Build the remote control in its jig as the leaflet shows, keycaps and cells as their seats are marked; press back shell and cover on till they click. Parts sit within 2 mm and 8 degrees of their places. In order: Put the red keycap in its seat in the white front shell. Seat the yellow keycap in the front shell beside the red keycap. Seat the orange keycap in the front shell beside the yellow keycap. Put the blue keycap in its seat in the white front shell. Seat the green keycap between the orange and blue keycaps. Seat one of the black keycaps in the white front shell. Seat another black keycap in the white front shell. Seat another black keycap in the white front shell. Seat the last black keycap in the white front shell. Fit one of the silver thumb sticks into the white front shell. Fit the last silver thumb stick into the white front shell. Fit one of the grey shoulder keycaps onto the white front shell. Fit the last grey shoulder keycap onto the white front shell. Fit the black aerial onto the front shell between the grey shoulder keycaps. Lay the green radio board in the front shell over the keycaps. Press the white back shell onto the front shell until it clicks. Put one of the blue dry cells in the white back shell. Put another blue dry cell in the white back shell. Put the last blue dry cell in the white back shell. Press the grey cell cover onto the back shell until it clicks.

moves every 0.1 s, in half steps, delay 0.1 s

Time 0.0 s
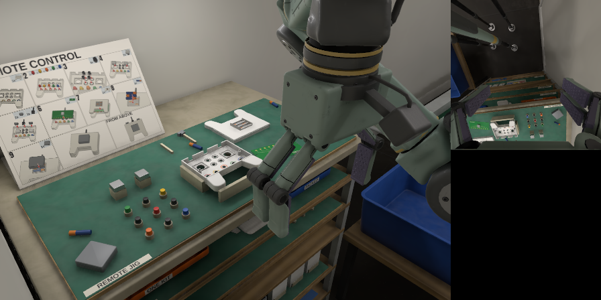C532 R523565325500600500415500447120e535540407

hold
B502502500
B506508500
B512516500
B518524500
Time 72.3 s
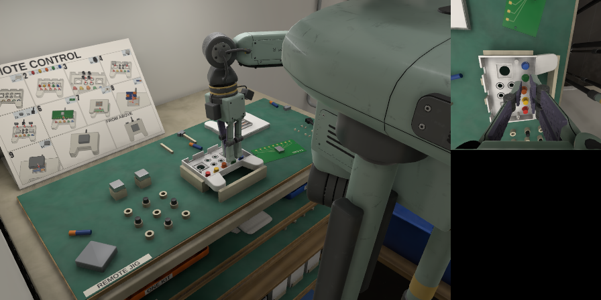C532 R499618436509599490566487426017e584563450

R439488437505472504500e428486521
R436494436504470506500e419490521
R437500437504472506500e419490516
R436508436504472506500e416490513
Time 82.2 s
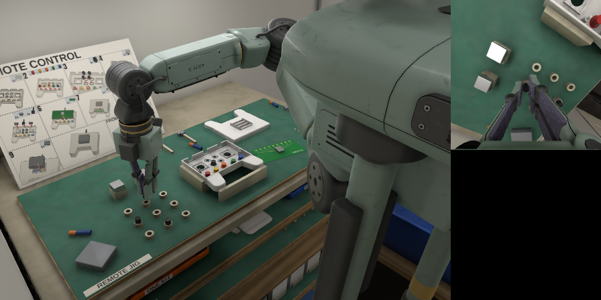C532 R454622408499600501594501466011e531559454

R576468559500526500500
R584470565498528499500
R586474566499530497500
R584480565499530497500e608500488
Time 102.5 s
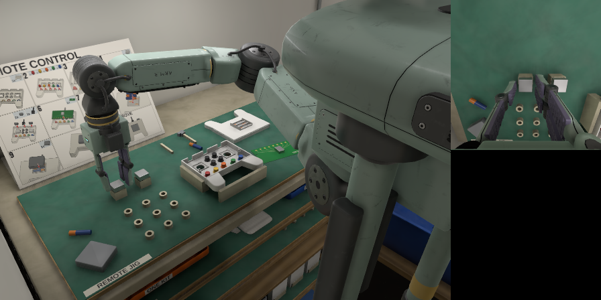C532 R435623415499600500576501565032e516572454

hold
hold
R500498500500500500495
R500486500
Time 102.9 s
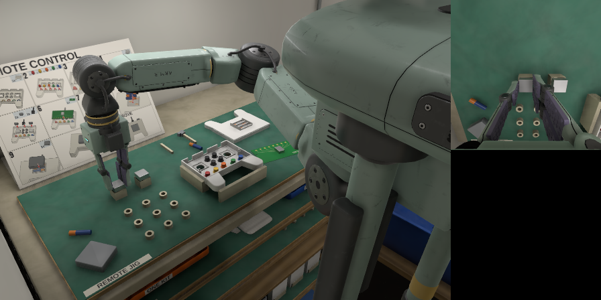C532 R435623415499600500576501565026e516572454

R502468501
R508440502500494500500
R519422507501482498500
R547430518501454498500
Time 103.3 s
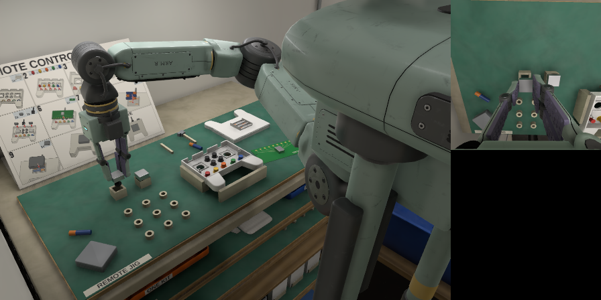C532 R436614416499600500574501568026e517569453

R574454527500428500500e569488518
R588476534498416499500e587496522
R594486534501410498500e596492517
R594494534501410498500e598498514
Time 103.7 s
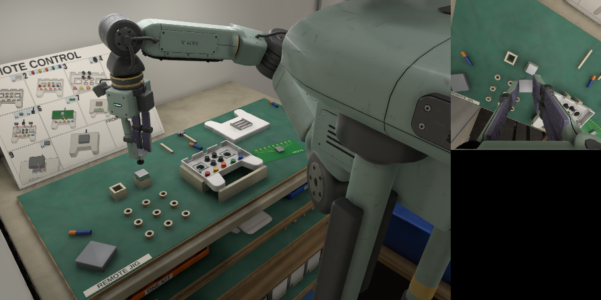C532 R451605421499600500531500595026e529565456

R594496534499410497500e604492506
R588510534499414497500e599500501
R586526533501416498500e596512499
R570542525501432498500e580524501
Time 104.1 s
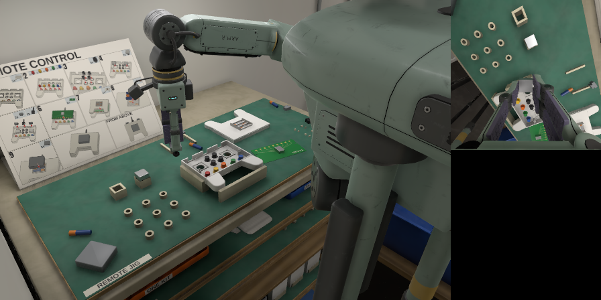C532 R470605429499600500467500594026e551565458

R555550520501448498500e567512495
R536542513499464497500e547506494
R521526508498478499500
R509512504500490500500
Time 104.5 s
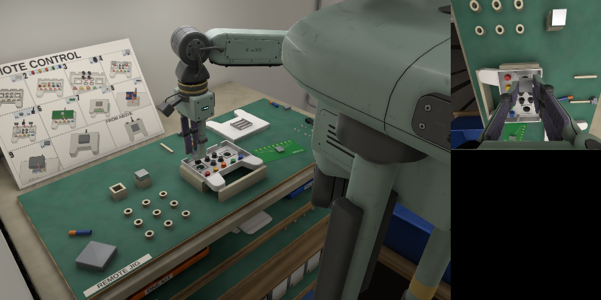C532 R481614433500600500437500577026e566568457

R504504502
hold
hold
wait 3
R499506502
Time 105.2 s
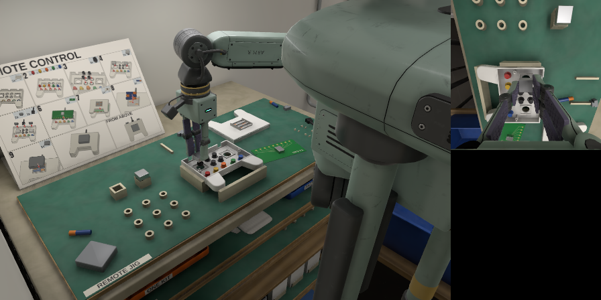C532 R481615433500600500435500576026e567569458

R499512502
R500514500
R500514500
R500516500
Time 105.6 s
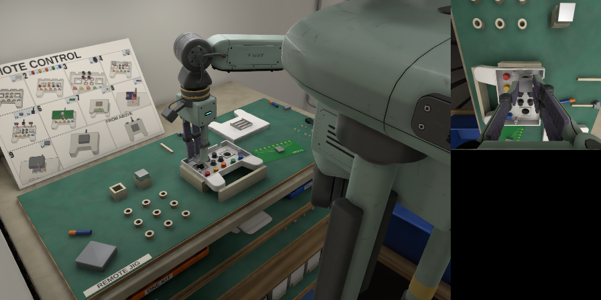C532 R481618433500600500435500576026e567570458

R498516499
R500512500
R500508500
R502506501
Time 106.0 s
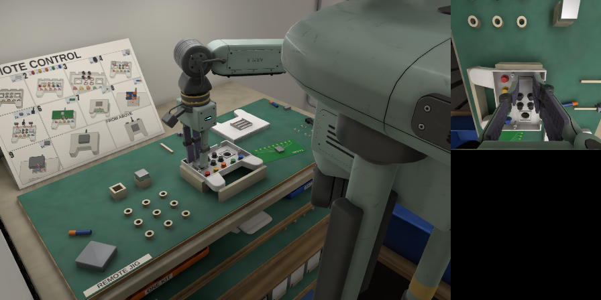C532 R481620433500600500435500576026e567572458

R502506501
R502506501
R500506500
hold
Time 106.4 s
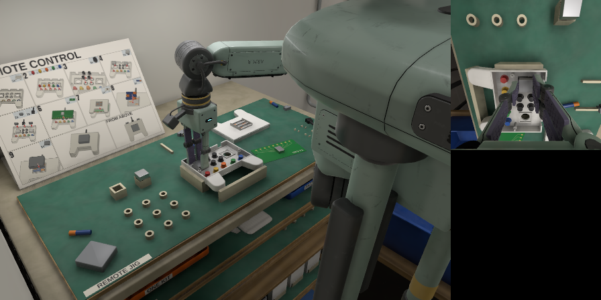C532 R482622433500600500435500576026e568572458

hold
hold
R500502500500500500510
R500502500500500500503
R500496500
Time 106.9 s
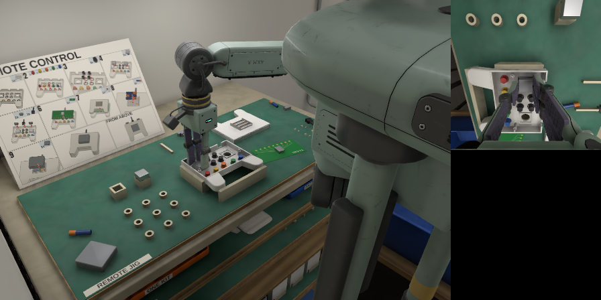C532 R482622433500600500435500576027e568572458

R500482500
R486474498500500500510
R461472493
R435482487
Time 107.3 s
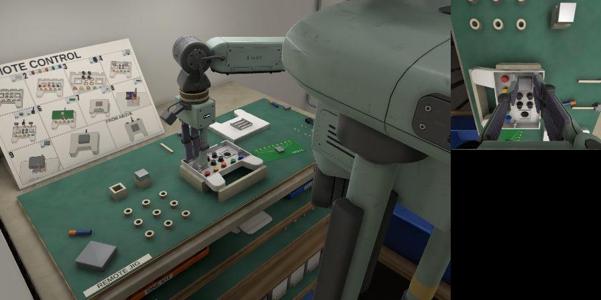C532 R479618433500600500435500576030e567571458

R419496483
R409506481
R408508480
R417508480
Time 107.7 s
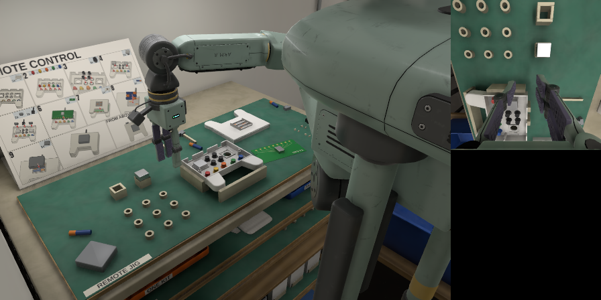C532 R462617429500600500435501576039e549567459

R432506485
R448504488
R463502493
R479502497
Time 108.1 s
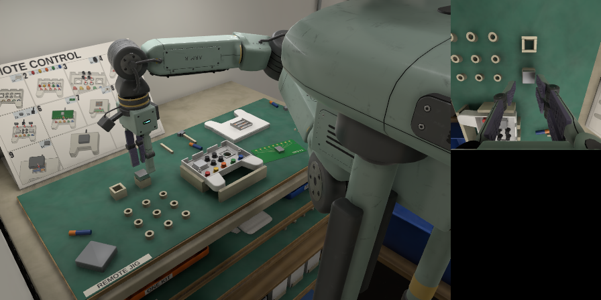C532 R449618426501600500435500576039e533567457

R492502498
hold
hold
hold
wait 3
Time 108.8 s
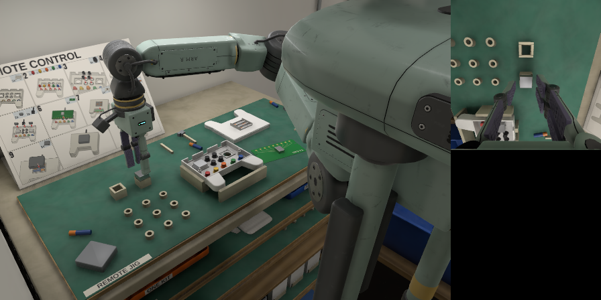C532 R447619425500600500435500576039e531567457

R500506500
R499514502
R499518502
R500516500
R500512500
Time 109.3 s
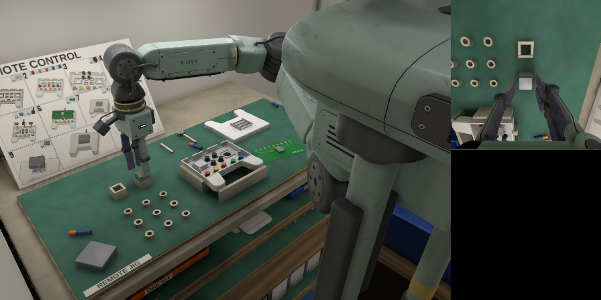C532 R447621426500600500435500576039e531568457

R500508500
R500506500
R500502500
hold
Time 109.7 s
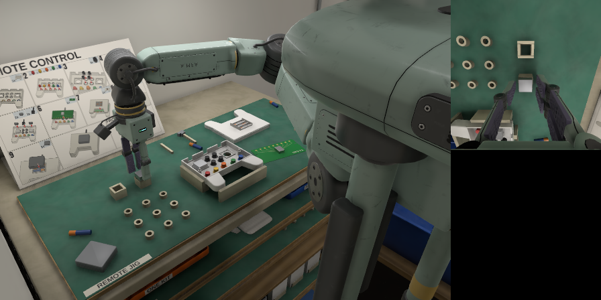C532 R447623426500600500435500576039e531569457

R500500500500502500483
R500500500
hold
hold
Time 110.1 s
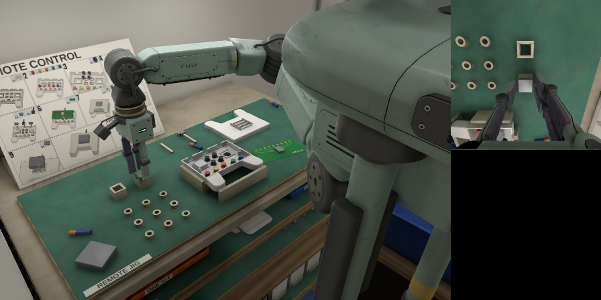C532 R447623426500600500435500576031e531569457

hold
hold
R500498500500500500495
R500484500
R502464501
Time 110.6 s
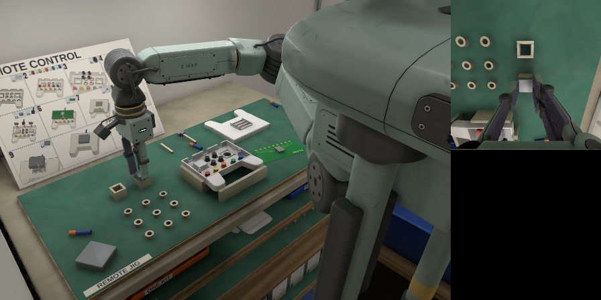C532 R447623426500600500435500576026e531569457

R509438504
R522422509
R553430523
R579456534
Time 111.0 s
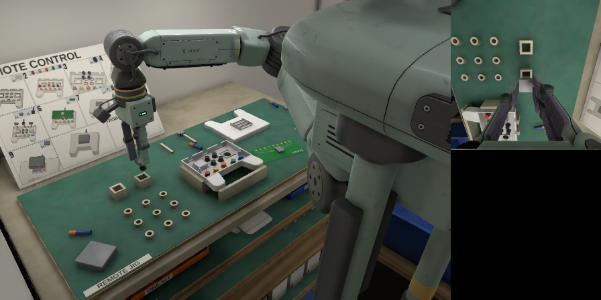C532 R449611427500600500435500576026e533563456

R598472541
R602482542499498497500
R604492543
R602502542
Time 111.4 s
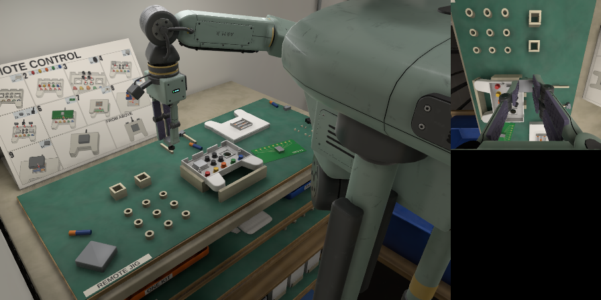C532 R468604435499600500435499576026e553562457

R602514542e612506479
R596526540e606508473
R580542532e588524478
R558552523e564536487
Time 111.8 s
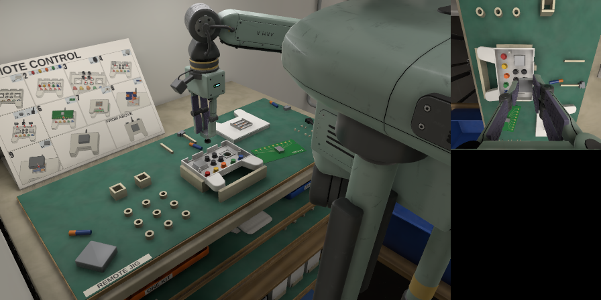C532 R489606444500600500435500576026e576565454

R539544516
R522528509
R511514505
hold
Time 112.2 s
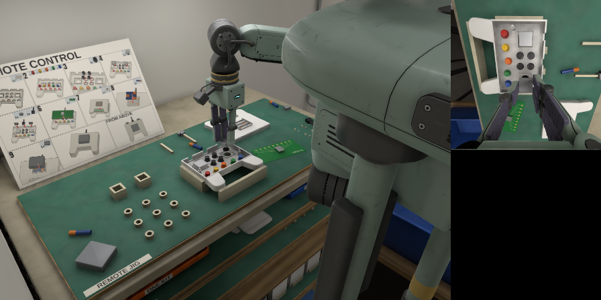C532 R498615447500600500435500576026e586571452

hold
hold
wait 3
R498506499
R499512497
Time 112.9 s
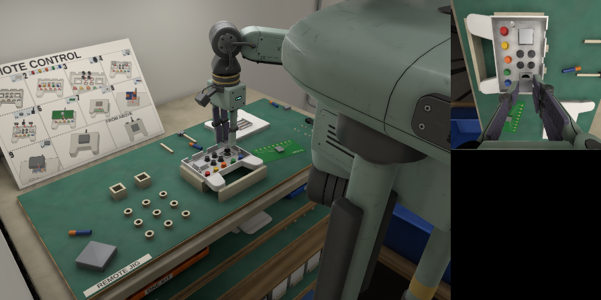C532 R498615448500600500435500576026e587571451

R499514497
R500514500
R500516500
R498516499
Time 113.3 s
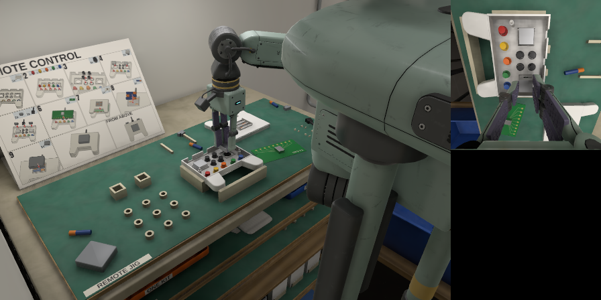C532 R498618447500600500435500576026e587573452

R498512499
R500508500
R502506501
R504506502
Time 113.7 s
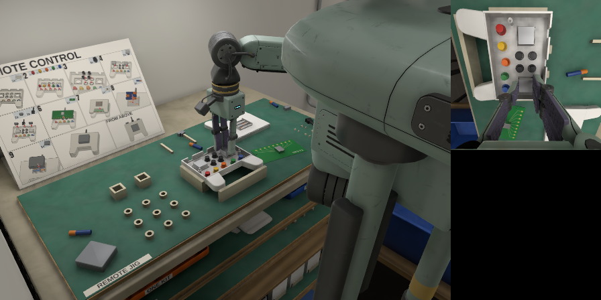C532 R498621447500600500435500576026e587574452

R502506501
R500506500
hold
hold
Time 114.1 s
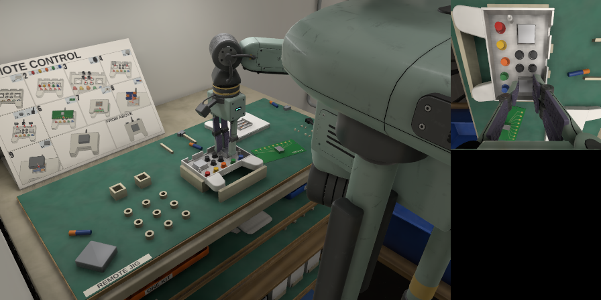C532 R498622448500600500435500576026e587575452

hold
R500502500500500500510
R500502500500500500503
R499494502
R497478501
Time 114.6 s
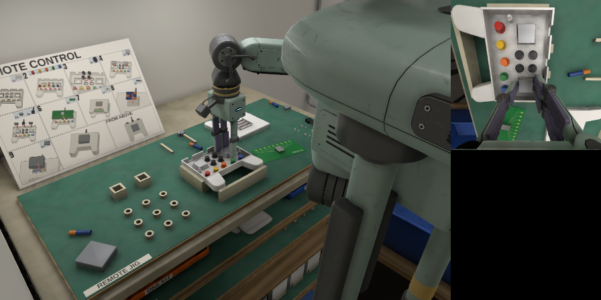C532 R498622448500600500435500576030e587575452

R486472515500496500500
R464478538500490500500
R445490560500486500500
R435500571500482500500
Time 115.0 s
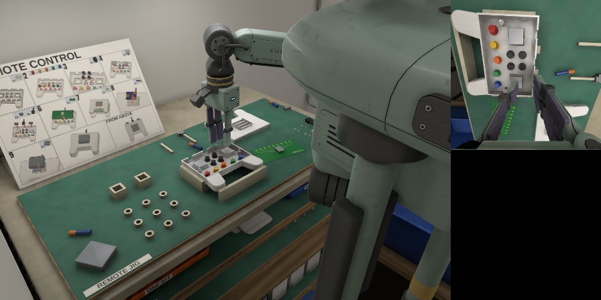C532 R493617453500600500431500573029e583573453

R432510576502482501500
R432518576502482501500
R430522575502480501500
R430522575502480501500
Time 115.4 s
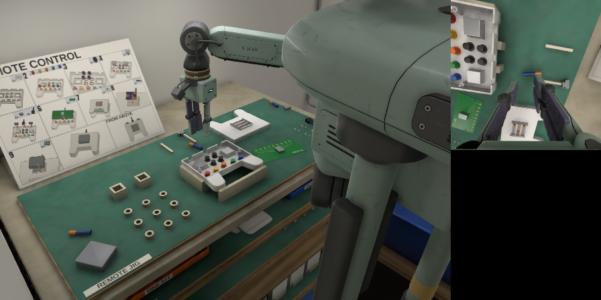C532 R479620469501600499422501563029e569574458

R438520568502482501500
R446516561502486501500
R457514548504488502500
R472510531504492502500
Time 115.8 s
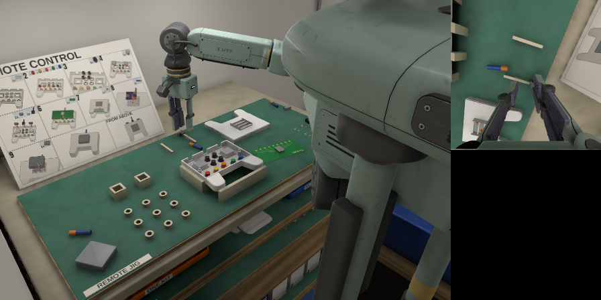C532 R466623482501600499415501553029e553577461

R484506519
hold
hold
hold
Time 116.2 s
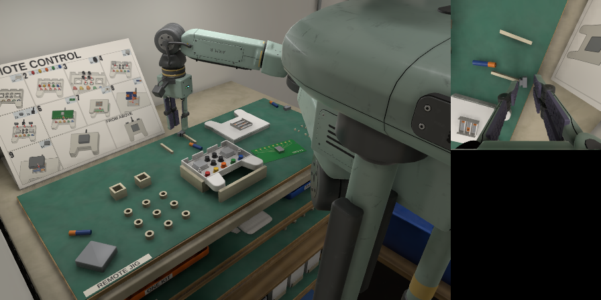C532 R463624485500600500414500551029e549577461

hold
hold
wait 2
R488502507499498502500
R478504514
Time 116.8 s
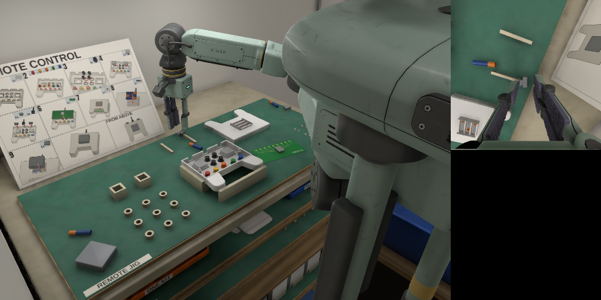C532 R463624486500600500414500551029e549577461

R483508512
R494512504
R500512500
R500512500
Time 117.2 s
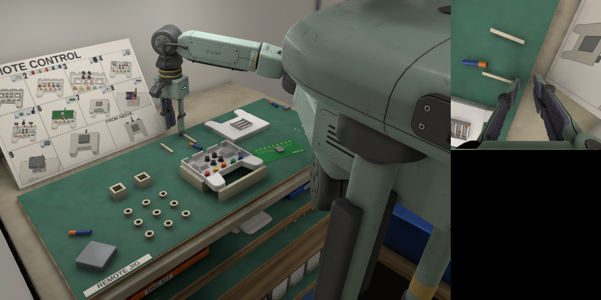C532 R460626487500600500413500550029e546578461

R500508500
R502504501
R503502504
R503502508
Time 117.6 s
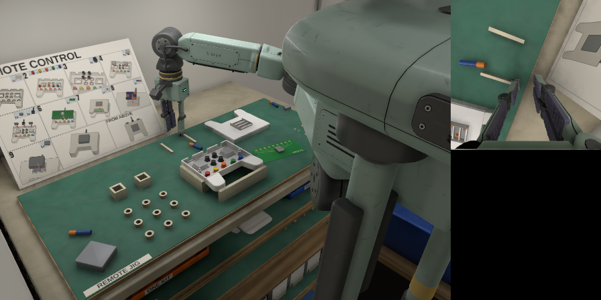C532 R460627488499600500413500550029e546579461

R503502512
R503504517
R504502515
R503502512
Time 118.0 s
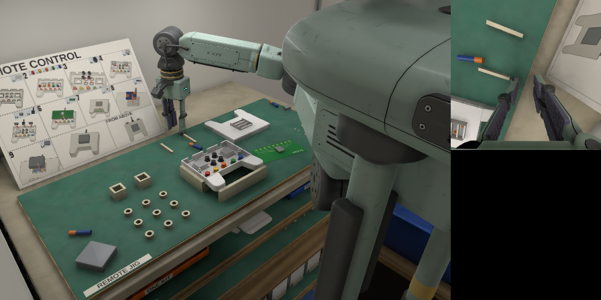C532 R461627490500600500413500550029e546579461

hold
R501498503
R502492501
R503484499
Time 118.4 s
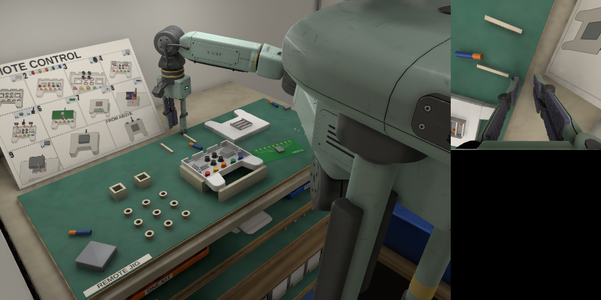C532 R461627491500600500413500550029e545579461

R511482492
R519486487
R519494487
R513500491
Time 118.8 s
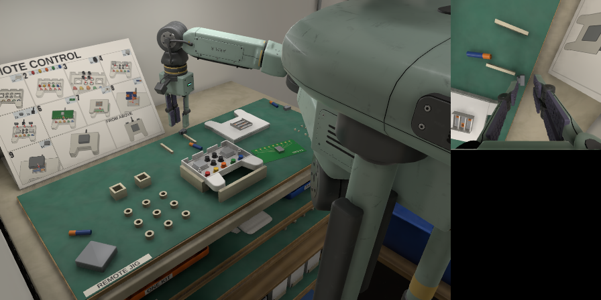C532 R464624490499600500413499550029e548578461

hold
R503502499
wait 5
R499500497
R498502495
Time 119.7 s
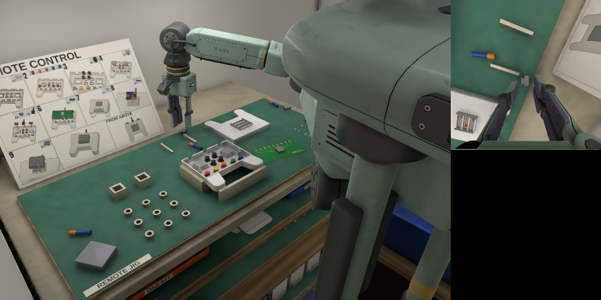C532 R465624489499600500413500550029e550578461

R500508496
R501514498
R500518500
R500520500
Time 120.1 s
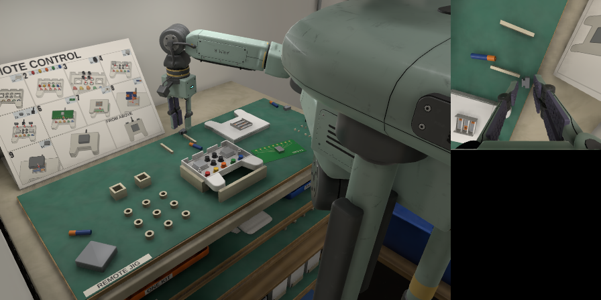C532 R465626488500600500413500550029e551578461

R500516500
R500510500
hold
hold
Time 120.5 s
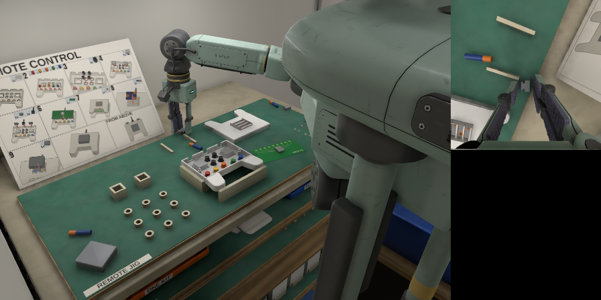C532 R465629488499600500413500550029e551580462

R500500500500500500482
hold
hold
hold
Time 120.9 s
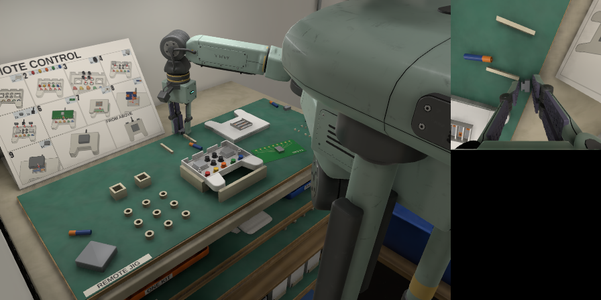C532 R465629488500600500413500550021e551580462

hold
hold
R500498500500500500494
R501486498
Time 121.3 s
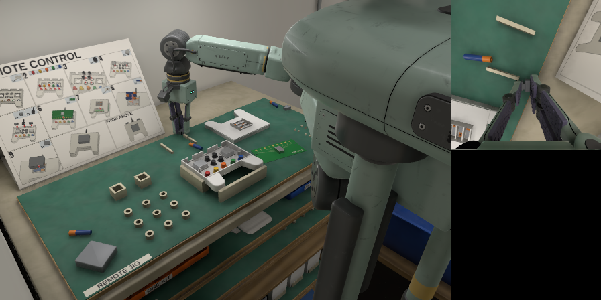C532 R465629488500600500413500550016e551580462

R502474492500502500500
R507470468500508500500
R510472438500512500500
R513476418500516500500
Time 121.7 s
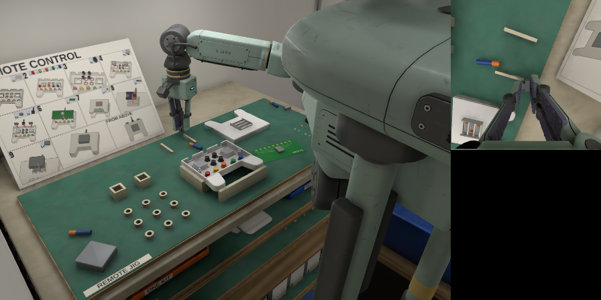C532 R466624483499600500415499553016e552578461

R516478408498518499500
R516480403498520499500e522488495
R516482403498520499500
R515482400496520498500
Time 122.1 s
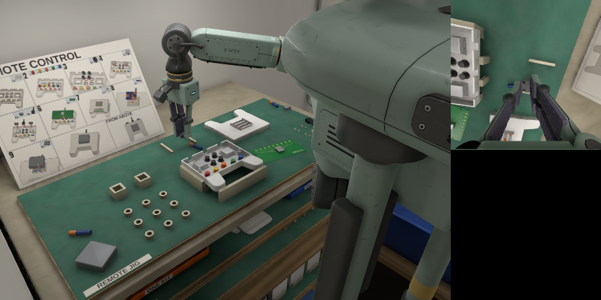C532 R469620464499600501423499564016e558574460

R515482405496518498500
R513486418498516499500
R511490432498514499500
R508498451498510499500
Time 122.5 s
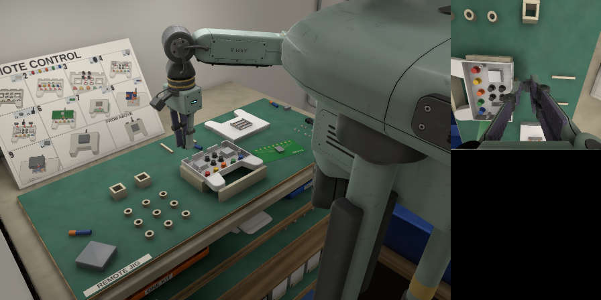C532 R473616445500600501432499573016e561570459

R504506469498506499500
hold
R500502496
hold
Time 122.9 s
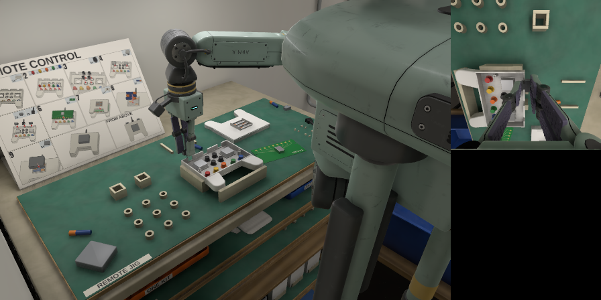C532 R474617440500600500435500576016e561569458

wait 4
R500502500
R499504502
R503506504
R505508504
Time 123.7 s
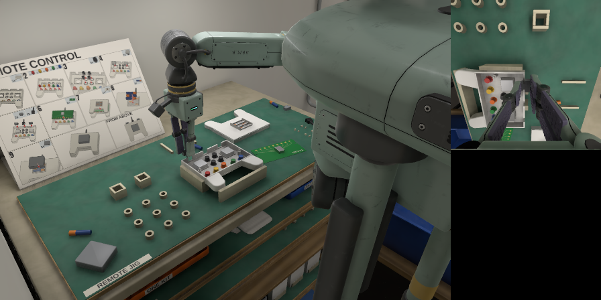C532 R473618440500600500435501576016e561569459

R505508503
R504508502
R502508501
R500508500
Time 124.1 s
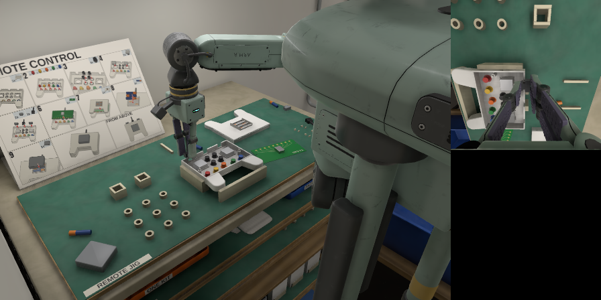C532 R474619440500600500435501576016e562570459

R498506499
hold
hold
hold
R500506500
